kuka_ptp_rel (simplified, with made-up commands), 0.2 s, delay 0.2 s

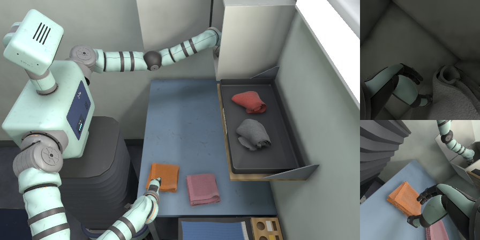R joints 34 71 -62 116 111 -34 -46, 340 -176 102, 4 20 -98, 18 96 21, 40, tips 13 13 104, 17 65 105, 4 66 105. L joints 65 31 9 45 40 -44 -1, 772 387 384, 62 2 -79, -79 -3 -62, 39, tips 15 -14 104, 17 -66 105, 4 -65 105. Torso joints 335. Base. Camera 468 -588 1072, -2 63 -77, 100 1 -2

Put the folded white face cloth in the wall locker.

R: GRIP(40.0)
L: PTP_REL {A1 0.02, A2 -0.22, A3 -0.25, A4 -0.73, A5 -0.79, A6 3.44, A7 -1.14}
L: GRIP(42.7)
L: SET_thumb({thumb_x -1.2, thumb_y -0.6, thumb_z -0.1})
L: SET_index({index_x -0.2, index_y 1.2, index_z -0.2})
